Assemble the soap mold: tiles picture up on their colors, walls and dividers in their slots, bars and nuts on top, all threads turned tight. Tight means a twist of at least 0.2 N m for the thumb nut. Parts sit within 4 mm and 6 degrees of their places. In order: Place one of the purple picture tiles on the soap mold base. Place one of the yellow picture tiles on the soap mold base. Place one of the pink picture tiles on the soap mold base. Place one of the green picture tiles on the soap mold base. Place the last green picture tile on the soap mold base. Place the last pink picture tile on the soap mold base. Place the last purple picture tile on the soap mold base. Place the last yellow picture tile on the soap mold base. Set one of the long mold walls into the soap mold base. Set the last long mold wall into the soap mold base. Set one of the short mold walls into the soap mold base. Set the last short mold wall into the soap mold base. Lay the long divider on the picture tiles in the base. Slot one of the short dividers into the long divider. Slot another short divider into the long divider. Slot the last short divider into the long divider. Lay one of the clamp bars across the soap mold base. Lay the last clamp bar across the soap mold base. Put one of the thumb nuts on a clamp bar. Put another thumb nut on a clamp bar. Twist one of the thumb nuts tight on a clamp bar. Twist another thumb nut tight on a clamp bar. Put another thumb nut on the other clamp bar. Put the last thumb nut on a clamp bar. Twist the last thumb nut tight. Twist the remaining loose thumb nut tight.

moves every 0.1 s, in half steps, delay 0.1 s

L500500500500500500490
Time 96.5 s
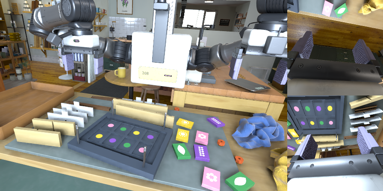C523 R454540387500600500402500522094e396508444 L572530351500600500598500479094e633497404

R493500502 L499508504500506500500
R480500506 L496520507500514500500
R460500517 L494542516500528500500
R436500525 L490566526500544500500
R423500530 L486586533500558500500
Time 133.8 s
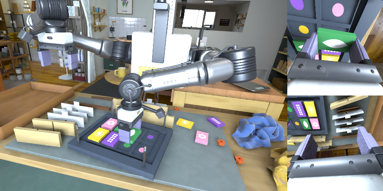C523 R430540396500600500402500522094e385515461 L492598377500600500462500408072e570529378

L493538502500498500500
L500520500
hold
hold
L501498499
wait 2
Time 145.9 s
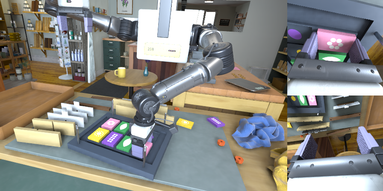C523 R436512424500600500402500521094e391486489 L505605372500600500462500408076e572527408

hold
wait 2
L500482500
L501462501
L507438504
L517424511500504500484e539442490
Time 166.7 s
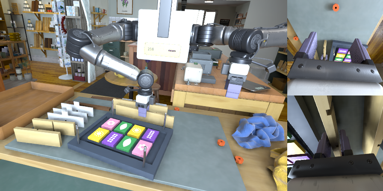C523 R506604431500600500535500594015e432525441 L583555393500600500462500407077e654504432

hold
hold
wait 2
R500482500
R500462500e497468497
R500438500
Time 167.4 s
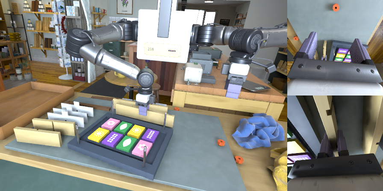C523 R506600432500600500535500594013e432522441 L583555393500600500462500407077e655504432

R500418500
R497410494
R492408482
R483410457500502500500
R472414433
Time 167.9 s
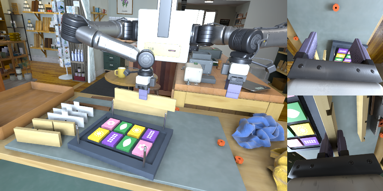C523 R504576427500600500535500594013e427507442 L583556393500600500462500407077e655504432

R460432411e485458513
R455452396e493474507
R453480389500502500500e500500500
R452508387e510516493
R450540389e518532487
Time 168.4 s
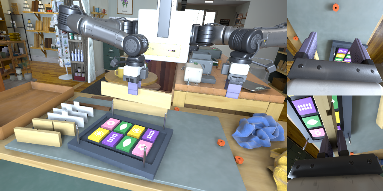C523 R492566399500600501536499593013e426503444 L583555393500600500462500407077e655504432

R452564390497502500500e530544479
R455580396
R460584405
R469584428
R480582451499502501500
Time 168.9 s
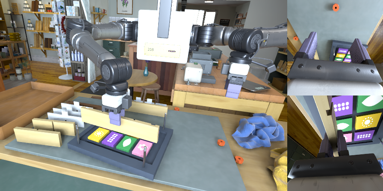C523 R481586373501600500537499593013e437517438 L583555393500600500462500407077e654504432

R491564478
R498544493
R501522499
hold
hold
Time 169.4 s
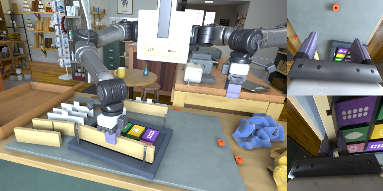C523 R479596370500600500538500593013e441524437 L583555393500600500462500407077e654504432

hold
R499502501
R499504501
R499506501
R500508500
R500508500
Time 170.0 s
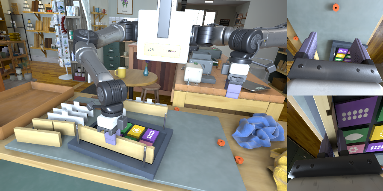C523 R479597370500600500538500592013e441525437 L583555393500600500462500407077e655504432

R500508500
R500508500
R500508500
R500506500500500500510
hold
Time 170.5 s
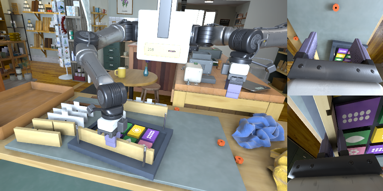C523 R479599370500600500538500593013e441526437 L583555393500600500462500407077e655504432

hold
hold
hold
hold
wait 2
R500482500
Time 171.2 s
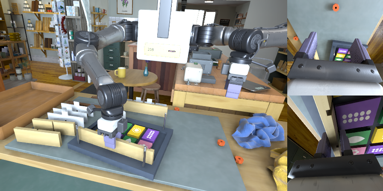C523 R479600370500600500538500593023e441526437 L583555393500600500462500407077e655504432

R500464500500498500500
R500446503500494500500
R502442507500488500500
R505460518500470500500
R508484532500452500500
